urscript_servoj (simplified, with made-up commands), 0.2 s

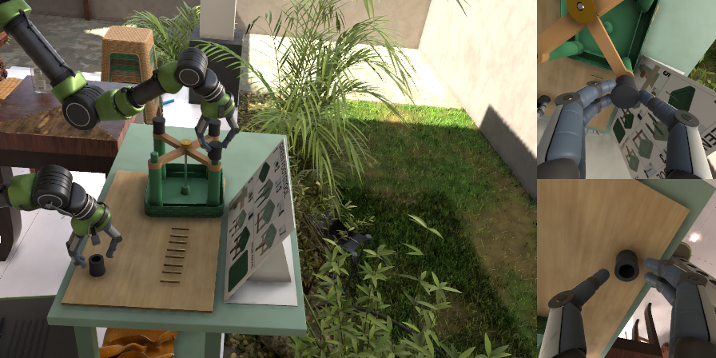R joints 6 -30 133 17 -67 154, 339 -217 61, 0 0 -100, -95 -31 0, 48, tips 0 -33 146, 12 32 147, -12 32 147. L joints -24 33 93 -20 -90 -155, 647 17 241, 1 0 -100, 99 14 0, 29, tips 0 23 144, 12 -22 146, -12 -24 146. Torso joints 642. Base. Camera 512 -1179 950, 20 81 -56, 98 -17 10
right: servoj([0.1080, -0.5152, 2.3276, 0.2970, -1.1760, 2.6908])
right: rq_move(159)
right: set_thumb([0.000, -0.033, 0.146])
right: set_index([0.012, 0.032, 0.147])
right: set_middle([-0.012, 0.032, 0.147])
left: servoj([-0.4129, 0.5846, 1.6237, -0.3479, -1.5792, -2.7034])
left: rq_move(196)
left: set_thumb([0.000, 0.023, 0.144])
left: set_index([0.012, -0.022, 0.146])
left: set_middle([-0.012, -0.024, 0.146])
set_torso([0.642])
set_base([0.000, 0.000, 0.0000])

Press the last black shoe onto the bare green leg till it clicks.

right: servoj([0.1086, -0.5191, 2.2967, 0.3014, -1.1408, 2.6789])
right: rq_move(180)
right: set_thumb([0.000, -0.028, 0.146])
right: set_index([0.012, 0.028, 0.147])
right: set_middle([-0.012, 0.026, 0.147])
left: servoj([-0.4141, 0.5584, 1.6065, -0.3497, -1.5373, -2.6878])
left: rq_move(226)
left: set_thumb([0.000, -0.004, 0.132])
left: set_index([0.012, 0.001, 0.137])
left: set_middle([-0.012, 0.000, 0.137])
set_base([0.000, 0.000, 0.0003])
